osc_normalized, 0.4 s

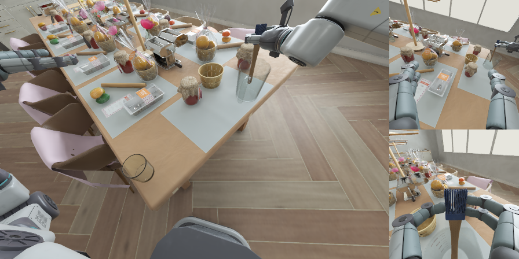R 854 -38 985, 88 41 -24, 42 -91 0, 30, tips 0 -22 128, 12 26 129, -12 25 129. L 489 442 1075, 90 -27 -34, -24 -96 12, 126, tips 0 75 145, 12 -74 147, -12 -74 147. Camera 275 25 1210, 51 22 -83, 25 -96 -10

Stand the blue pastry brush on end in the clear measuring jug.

[-0.010, -0.003, -0.271, 0.013, -0.041, 0.002, 0.75, 0.000, 0.000, 0.000, 0.000, 0.000, 0.000, 0.000, 0.000, 0.000, 0.000, 0.000, 0.000, 0.000, 0.000, 0.000, -1.00, 0.000, 0.000, 0.000, 0.000, 0.000, 0.000, 0.000, 0.000, 0.000]
